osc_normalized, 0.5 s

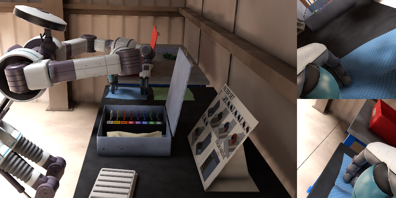R 458 371 871, 0 0 -100, 0 100 0, 38, tips 22 32 152, 30 92 155, 6 91 154. L 651 360 870, 0 0 -100, 1 100 0, 35, tips 21 -32 153, 30 -85 154, 6 -88 154. Base. Camera 593 -1654 1535, 4 94 -34, 100 -3 3

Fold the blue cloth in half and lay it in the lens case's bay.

[0.000, 0.000, 0.000, 0.000, 0.000, 0.000, 0.52, -0.004, 0.023, -0.001, 0.000, -0.024, 0.000, 0.000, -0.019, -0.001, 0.005, 0.004, -0.005, 0.000, 0.000, 0.000, 0.57, 0.002, -0.031, -0.002, 0.000, 0.021, 0.000, 0.000, 0.019, 0.002, 0.000, 0.000, 0.000]
